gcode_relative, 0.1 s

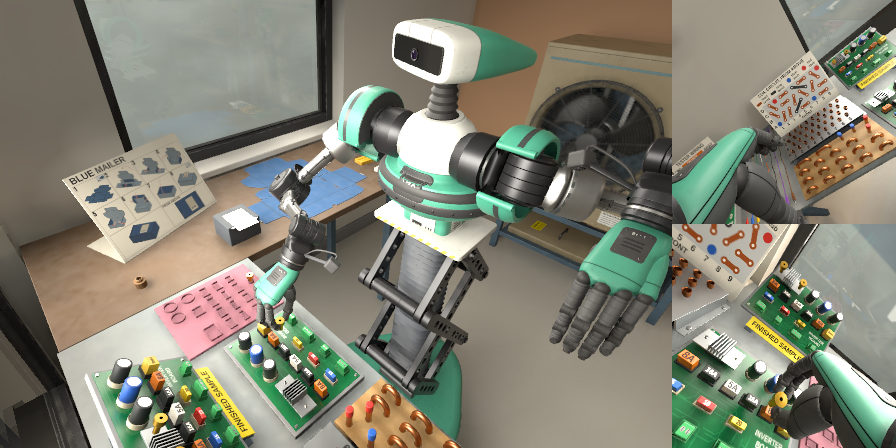R 469 -60 113, 0 -1 -100, 100 0 0, 15, tips 15 31 124, 24 60 126, 6 60 125, -10 41 61, -21 40 55. L 297 420 394, 0 -1 -100, -100 0 0, 96, tips 15 12 123, 21 -106 124, 4 -106 125, -13 -107 122, -28 -104 102. Base. Camera 775 449 783, -56 -60 -57, -73 69 0

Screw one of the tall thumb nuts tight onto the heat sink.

T1 G91 G1 X8.0 Y23.0 Z0.3 A0.0 B0.0 C0.0 S0.0
